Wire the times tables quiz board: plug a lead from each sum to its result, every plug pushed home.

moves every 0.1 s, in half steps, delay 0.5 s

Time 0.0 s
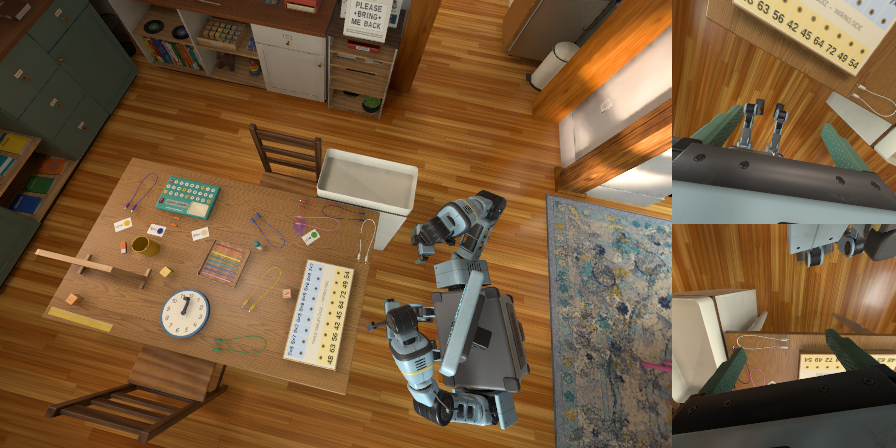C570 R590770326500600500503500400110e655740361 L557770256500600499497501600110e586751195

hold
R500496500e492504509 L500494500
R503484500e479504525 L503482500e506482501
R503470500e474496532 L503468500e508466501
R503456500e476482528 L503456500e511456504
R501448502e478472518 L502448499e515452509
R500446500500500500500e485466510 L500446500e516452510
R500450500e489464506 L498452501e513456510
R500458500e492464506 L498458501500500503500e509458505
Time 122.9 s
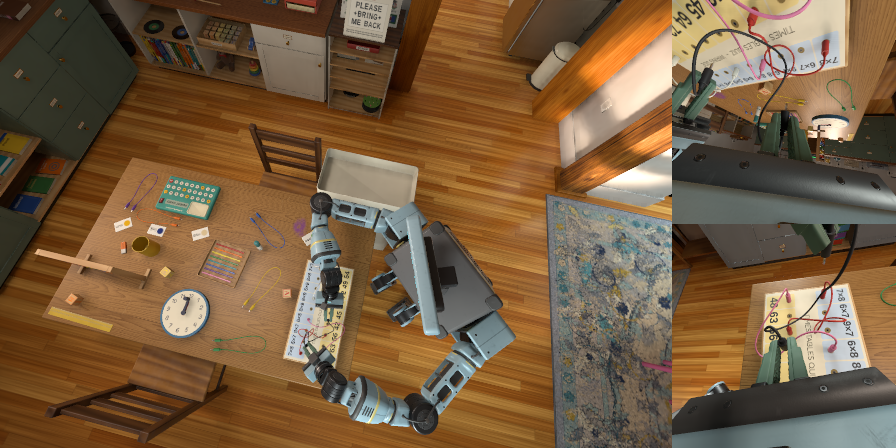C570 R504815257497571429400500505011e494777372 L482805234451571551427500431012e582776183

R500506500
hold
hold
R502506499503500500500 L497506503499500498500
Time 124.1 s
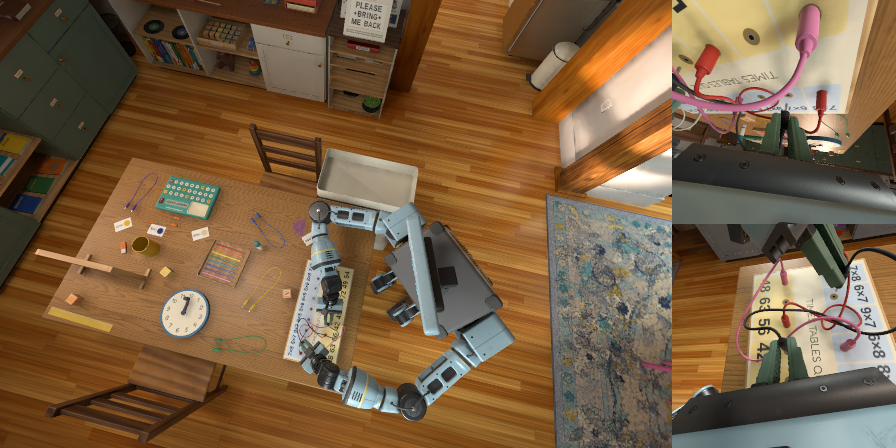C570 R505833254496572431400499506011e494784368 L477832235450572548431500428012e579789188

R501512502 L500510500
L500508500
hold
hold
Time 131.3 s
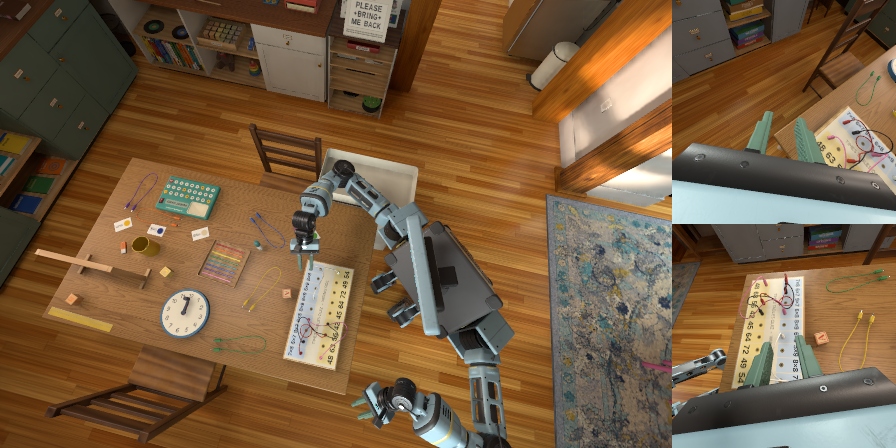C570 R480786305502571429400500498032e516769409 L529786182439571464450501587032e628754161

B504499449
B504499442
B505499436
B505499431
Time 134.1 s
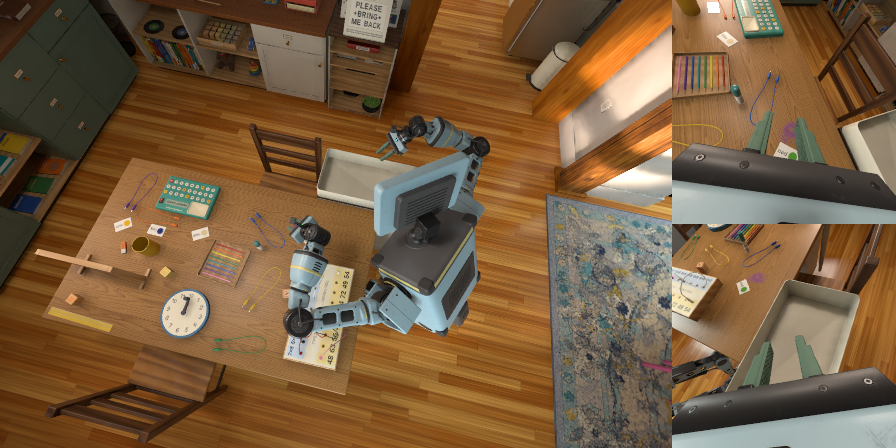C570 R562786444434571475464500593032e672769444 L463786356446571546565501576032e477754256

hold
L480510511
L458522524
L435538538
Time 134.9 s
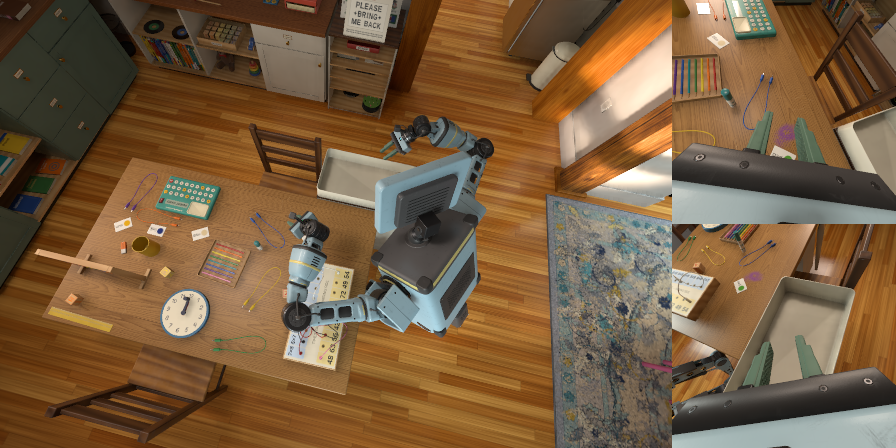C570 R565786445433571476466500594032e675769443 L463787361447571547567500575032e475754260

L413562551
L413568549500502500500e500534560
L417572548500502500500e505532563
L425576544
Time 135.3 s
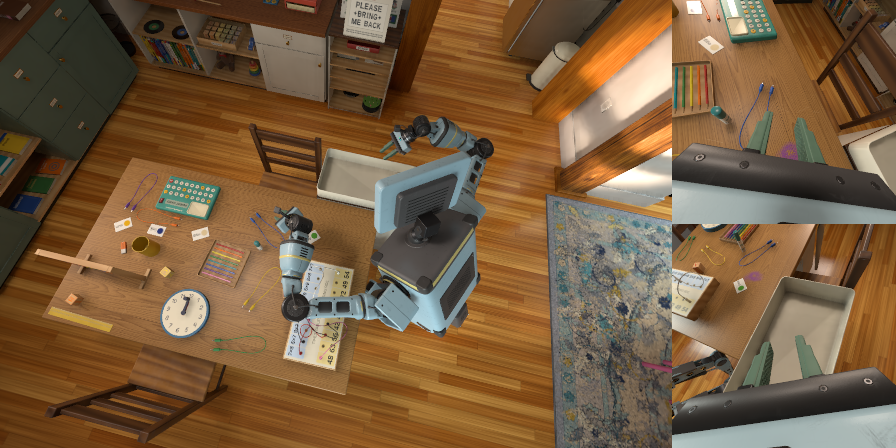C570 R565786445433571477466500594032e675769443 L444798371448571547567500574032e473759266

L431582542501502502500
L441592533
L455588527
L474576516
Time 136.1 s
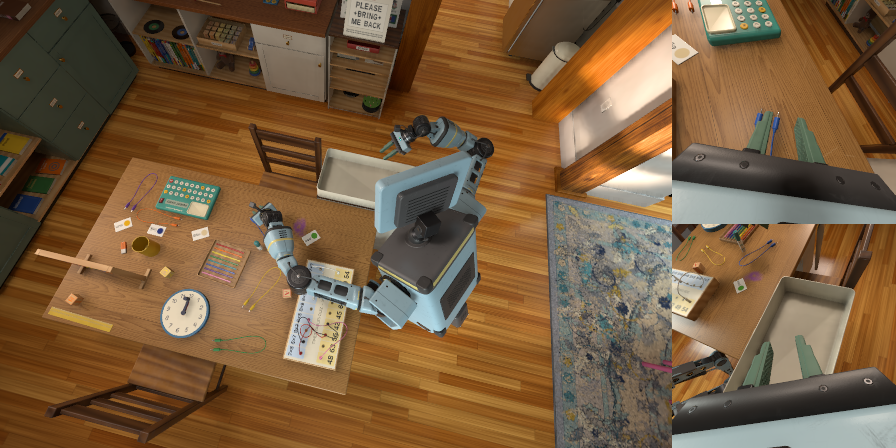C570 R565786445433571477466500594032e675769443 L412830389449571548569501572032e475776293

L500500500500500500500
hold
hold
L500522500
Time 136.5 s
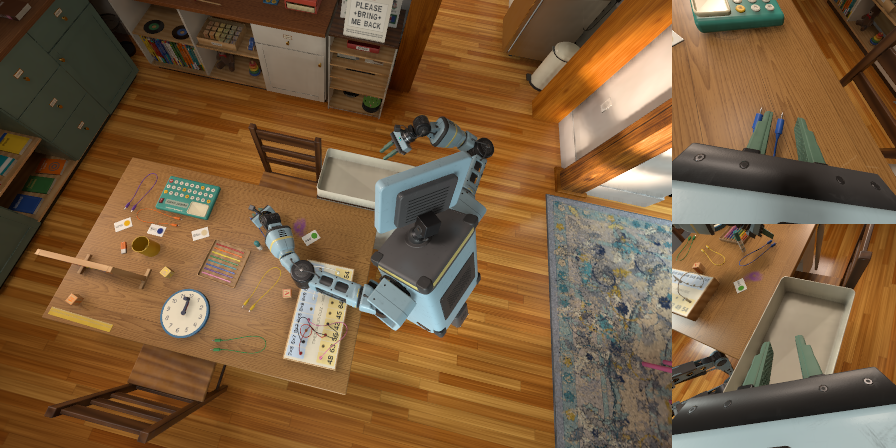C570 R565786445433571476466500594032e675769443 L409840391449571549569500572032e478784300

L500542500500502500500
L500550500e509520514
L497542500
L500532500
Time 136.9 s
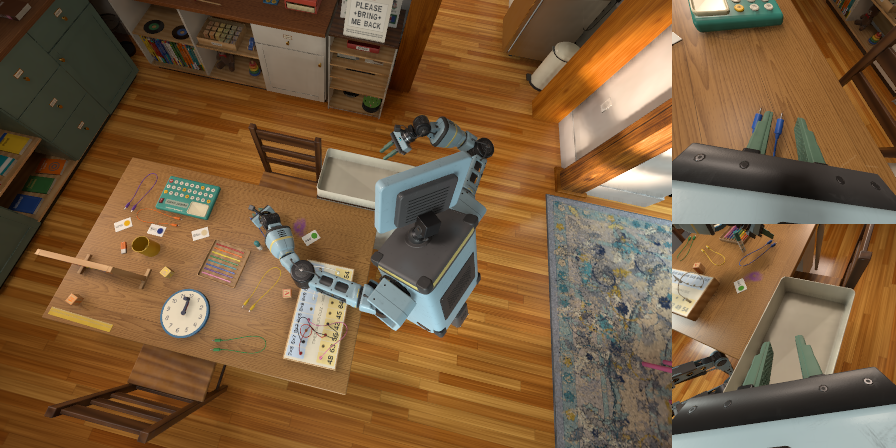C570 R565786445433571476466500594032e675769443 L409840391449571549570500572032e478784300

L500524500
L500512500
L500504500
hold
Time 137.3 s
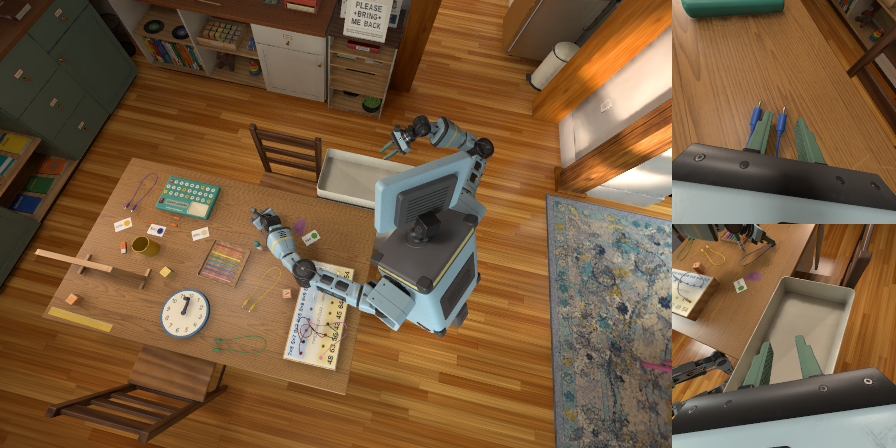C570 R565786445433571476466500594032e675769443 L409847391450571550570500571032e479788302

hold
L500502500500500500468
hold
hold
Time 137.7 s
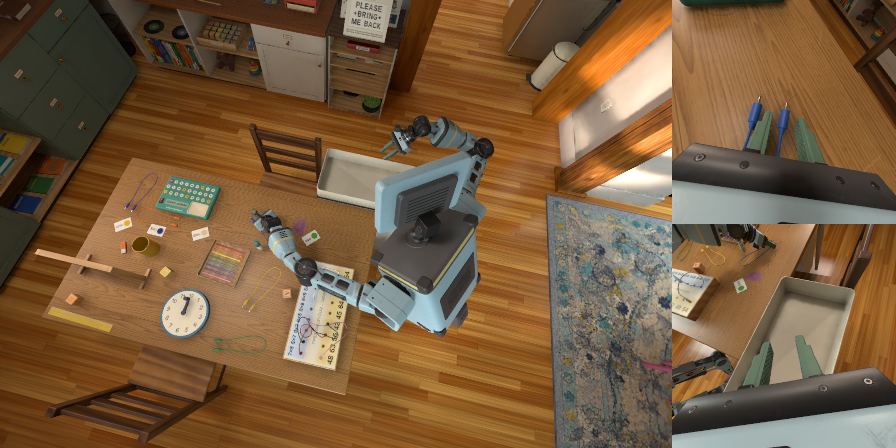C570 R565786445433571476466500594032e675769443 L409852391450571550570500571032e481790304

hold
hold
hold
L501486502
L503460500
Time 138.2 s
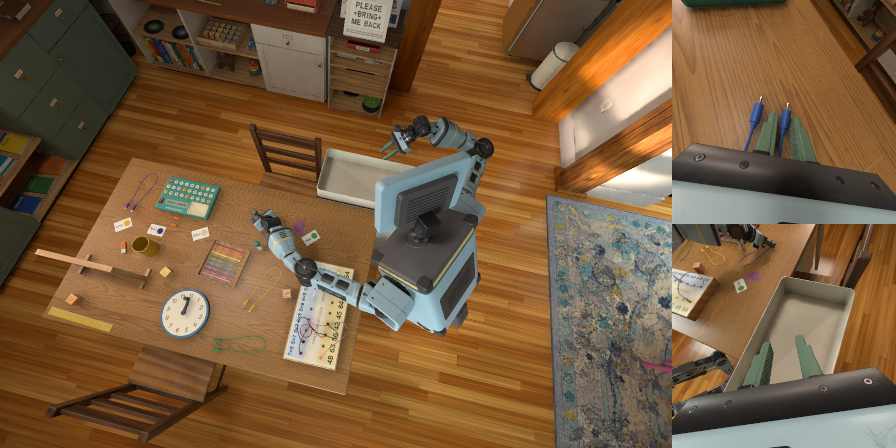C570 R565786445433571476466500594032e675769443 L409852390449571549570500571012e481790304

L503426500
L509400498
L514386501503500503500e479436465
L517382502505500506500e482436463
L523384502508500506500e487442462
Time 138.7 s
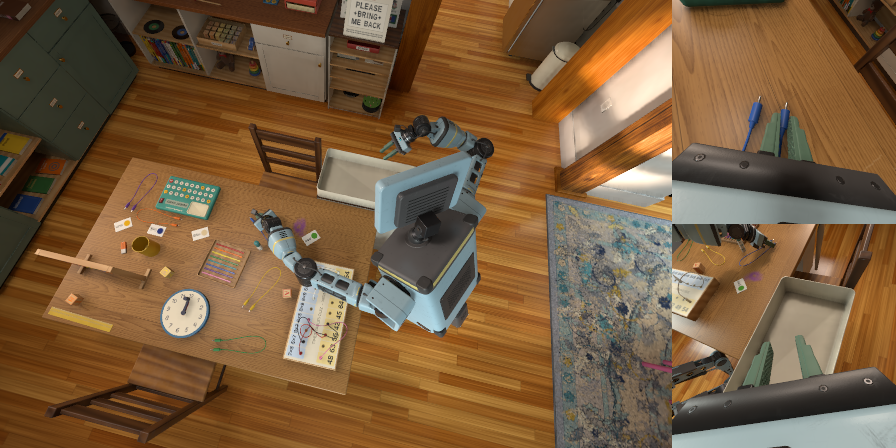C570 R565786445433571476466500594032e675769443 L409851391450571550570500571012e480790304

L525382502508500506500e492448462
L527382501509500508500e494446468
L530384501509500508500
L533384502506502508500
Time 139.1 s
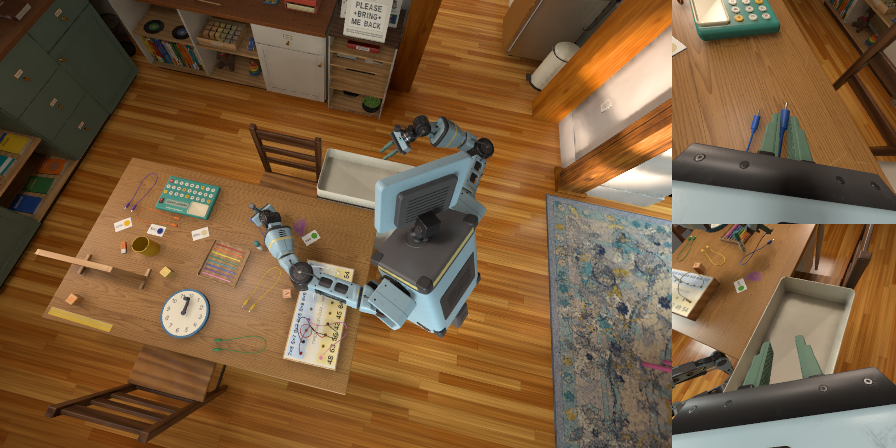C570 R565786445433571476466500594032e675769443 L410835391449570550570500571012e476779297

L535386502506500508500
L535384502509500508500e506448485
L533384502509500508500
L530384501508500506500
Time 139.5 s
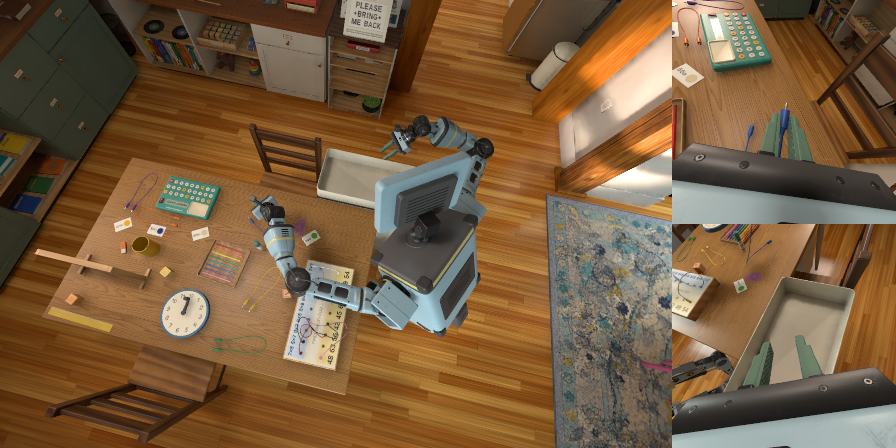C570 R565786445433571476466500594032e675769443 L416806391445564554570500571012e474767289

L528384503508500506500
L525382502508500509500e514452501
L521380501508500509500e517448504
L520382502509500508500e518452509
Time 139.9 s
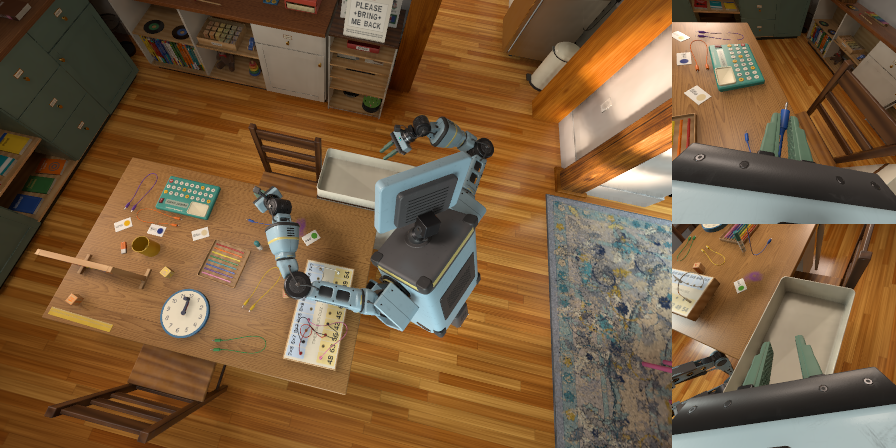C570 R565786445433571476466500594032e675769443 L423782392441557558570500571012e475757285

L517386502508500506500e520456512
L513394500506500508500e520460512
L510408500506500508500e519466513
L506424501507500505500e517472512
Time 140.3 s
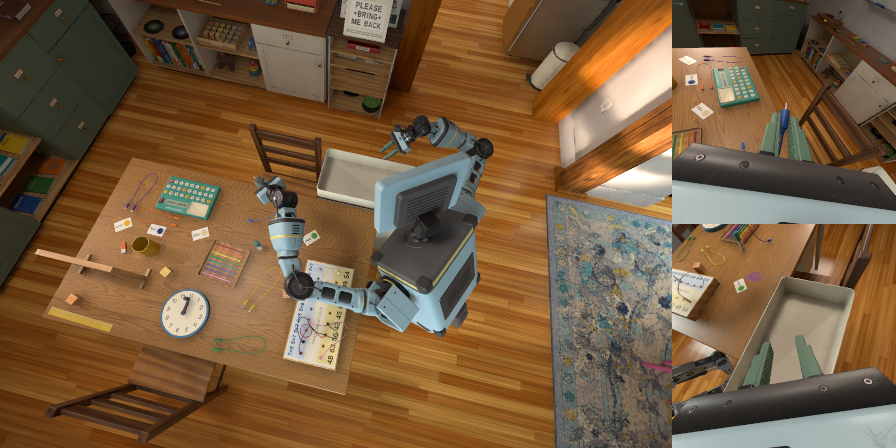C570 R565786445433571476466500594032e675769443 L429756392438550561570500571012e477747285

L504440502505500503500
L503448500504500505500
L503454500504500505500
L503456500
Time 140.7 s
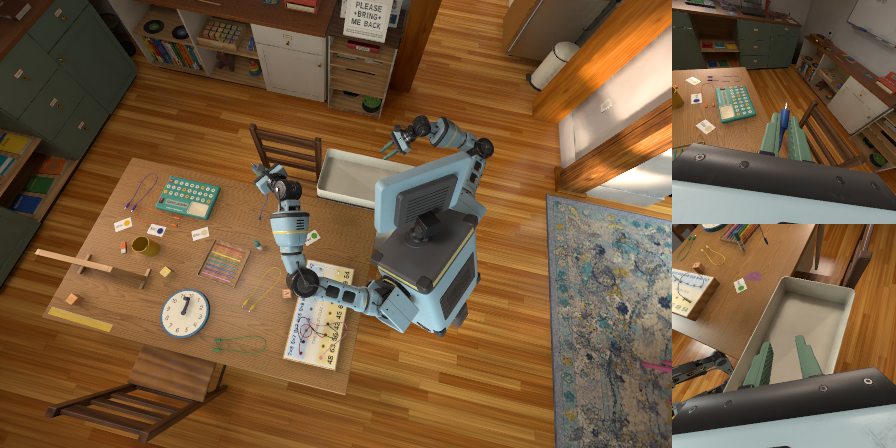C570 R565786445433571476466500594032e675769443 L433732392436543563570500571012e481737287

L503458500503500503500
L503456500503500503500
L500456500503500503500
L500456500
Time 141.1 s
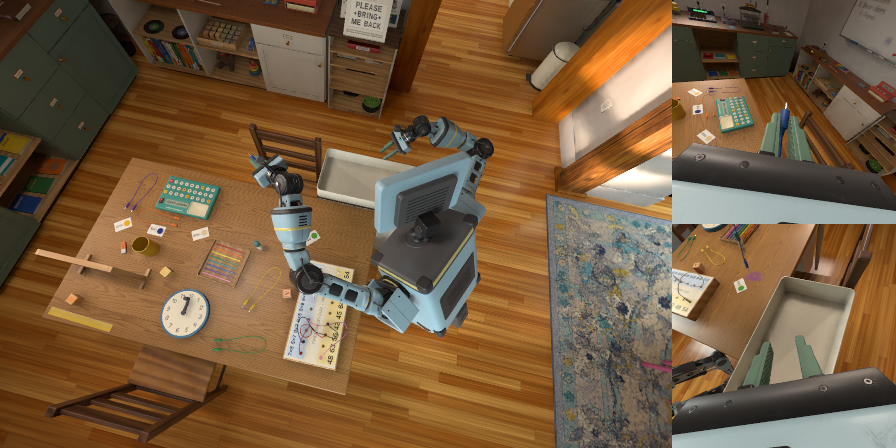C570 R565786445433571476466500594032e675769443 L434718392434538565570500571012e484732290

L500458500
L503456500
L503458500e527474520
L500468500
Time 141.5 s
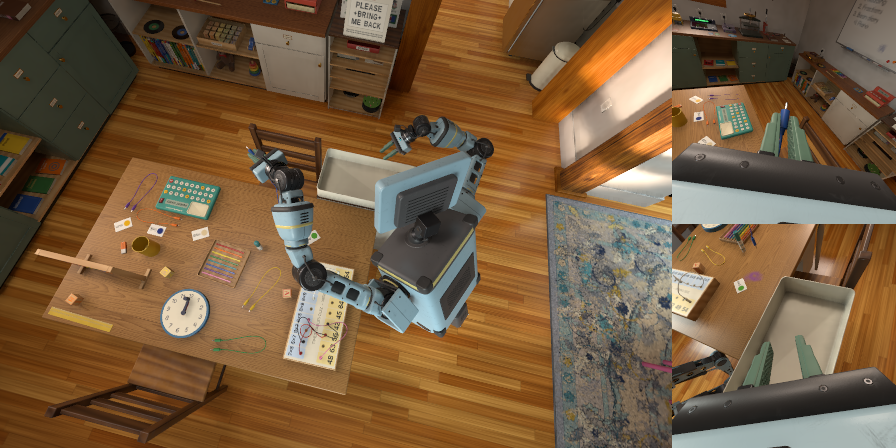C570 R565786445433571476466500594032e675769443 L435708392433536566570500571012e487729292

L500484500
hold
L500500500
hold
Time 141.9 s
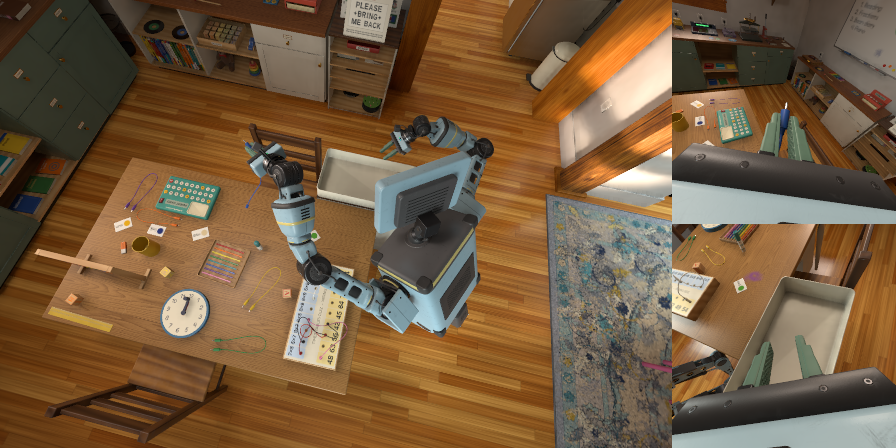C570 R565786445433571476466500594032e675769443 L435699392433535566570500571012e491725297

hold
hold
hold
L535504495496510495500
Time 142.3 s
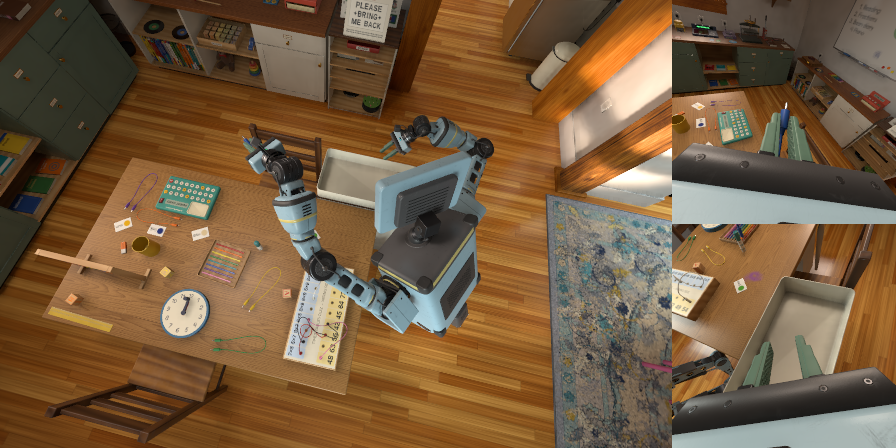C570 R565786445433571476466500594032e675769443 L435695393433535566570500571012e494722299

L569506490490518490500e489502478
L585506484485522489500e490502482
L588508487484524487500e493506495
L585510487483524488500
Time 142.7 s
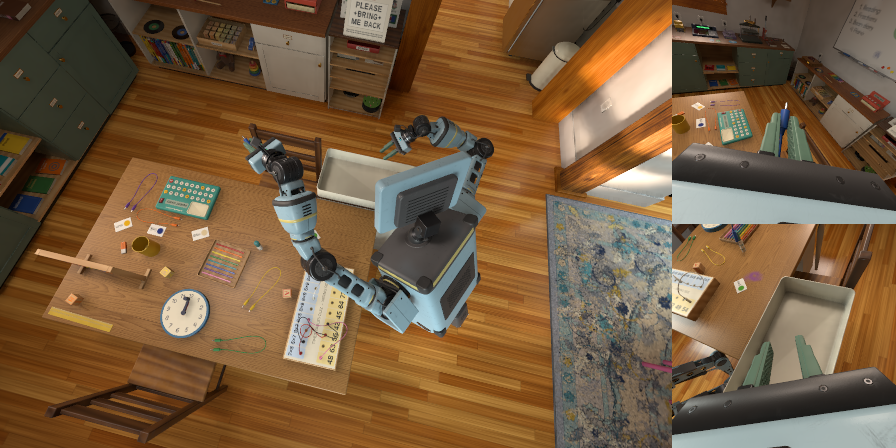C570 R565786445433571476466500594032e675769443 L435694392433535566570500571012e494722299

L584510488483524488500
L587506485483524488500
L588508484481524490500
L585508484481524493500e505498512
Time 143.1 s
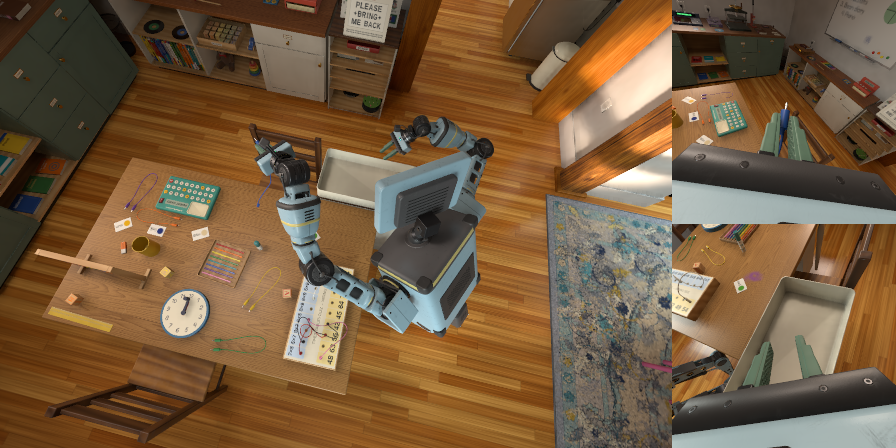C570 R565786445433571476466500594032e675769443 L447695391442542570577500563012e492723295

L584508485481524493500
L582510486481524493500
L579508486482522494500
L552504488489514496500
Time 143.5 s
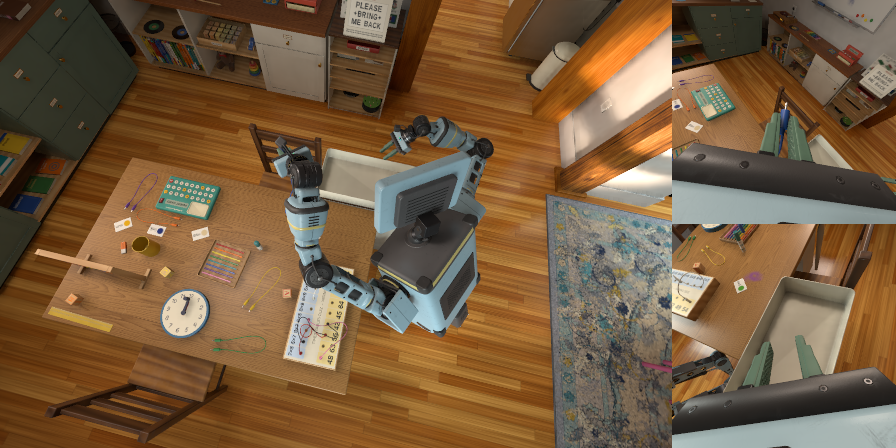C570 R565786445433571476466500594032e675769443 L465697388459555573587500549012e492722294

L519502495
hold
L498500501
hold
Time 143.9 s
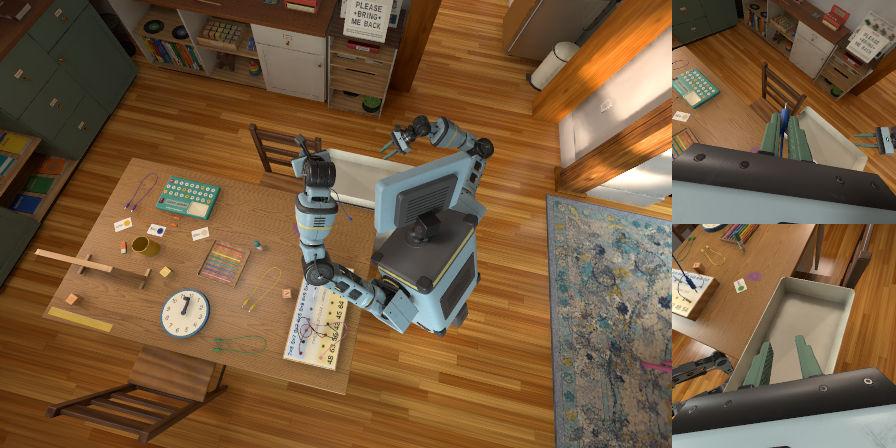C570 R565786445433571476466500594032e675769443 L481699385474565571594501534012e494721297

hold
L500500500
hold
hold
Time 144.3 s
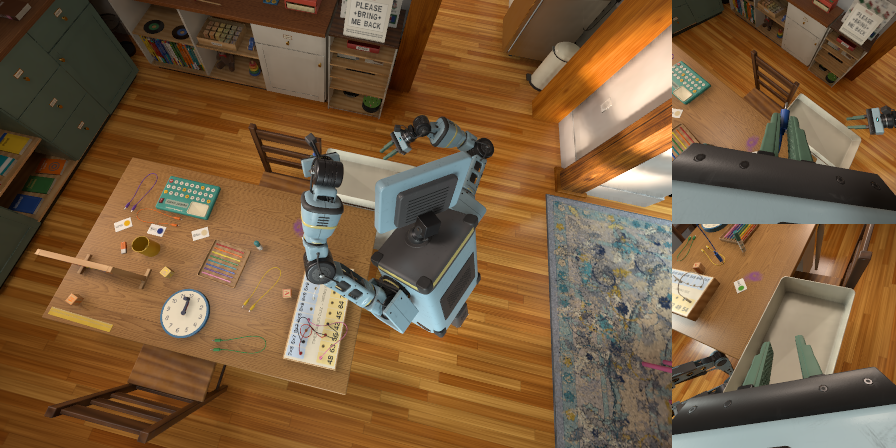C570 R565786445433571476466500594032e675769443 L490700383481571568596500526012e495721297

hold
B496502507
B487506522
B477511540
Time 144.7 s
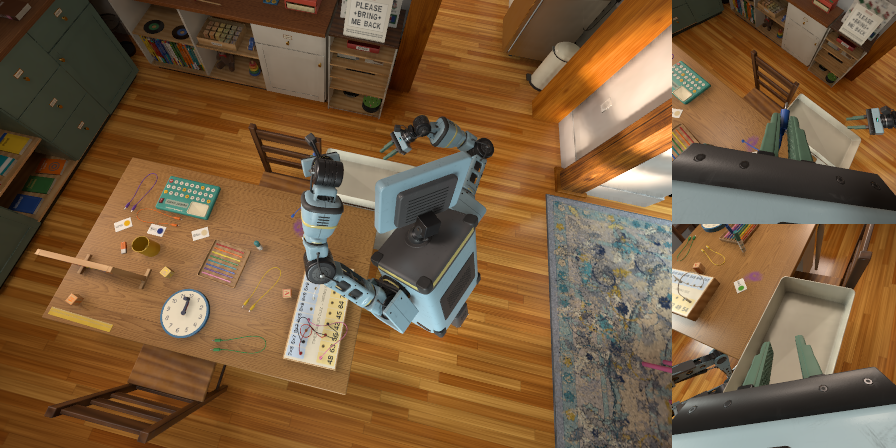C570 R565786445433571476466500594032e675769443 L490699383481571568596500526012e495720298

B469514553
B467515557
B471514550
B480510536
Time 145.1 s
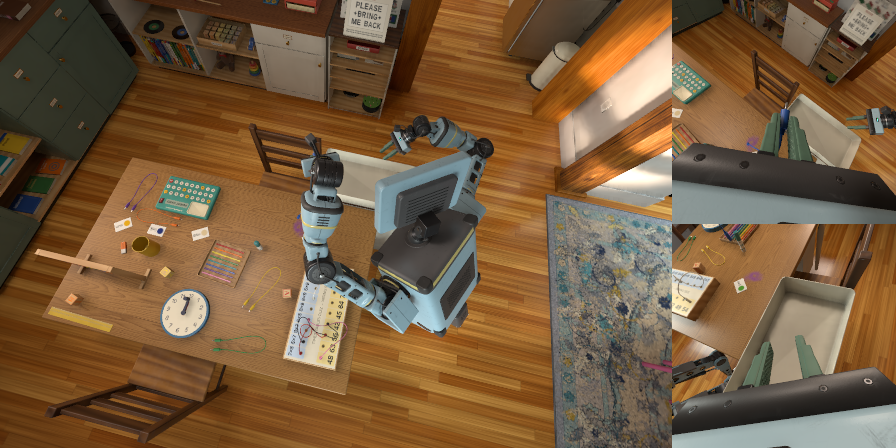C570 R565786444434571476466500594032e674769443 L490700383481571568596500527012e495720296

B491504517
hold
hold
hold
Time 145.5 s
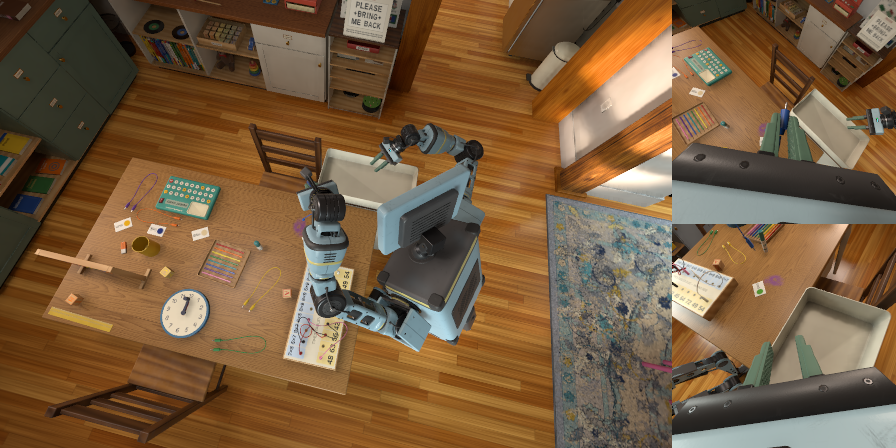C570 R552786424438571467453500588032e660769439 L486699352471570565592500540012e504721269

hold
hold
hold
hold
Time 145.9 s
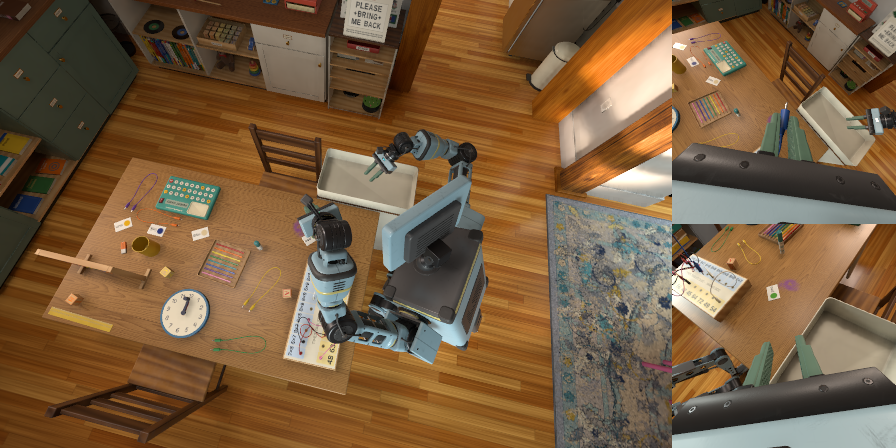C570 R547786414440571463447499585032e654769437 L487699338467570563589500546012e509721256

hold
hold
hold
hold
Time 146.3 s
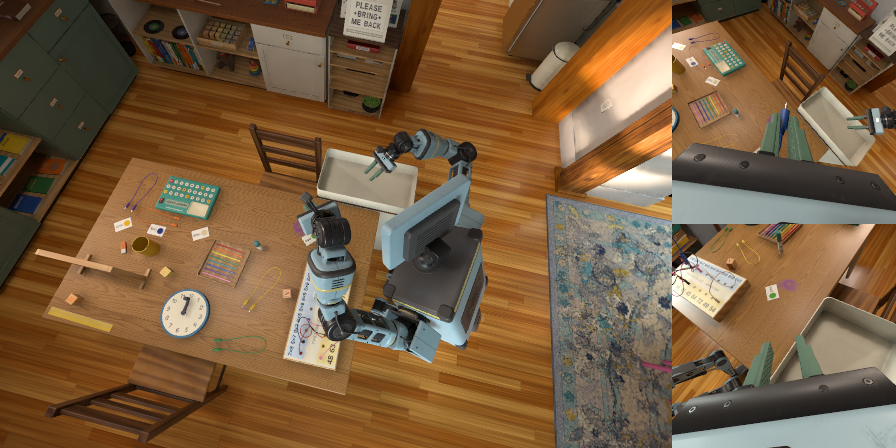C570 R547786415440571463447500585032e654769437 L486699339467571563589500546012e509720256

hold
hold
hold
hold
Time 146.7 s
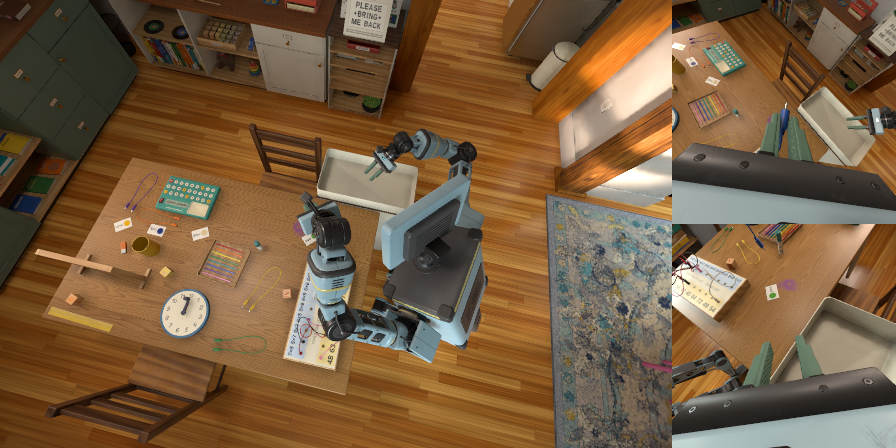C570 R547786415440571463447500585032e654769437 L486699339467571563589500546012e509720256

hold
hold
hold
hold
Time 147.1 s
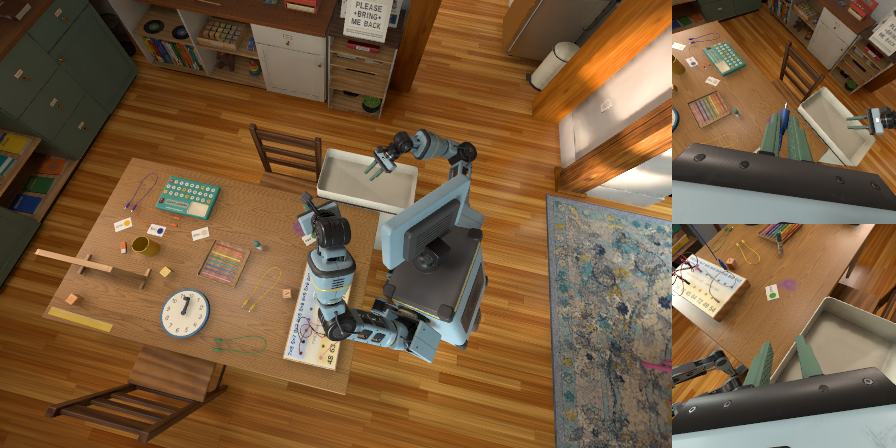C570 R547786415440571463447500585032e654769437 L486699339467571563589500546012e509720256

hold
hold
hold
hold
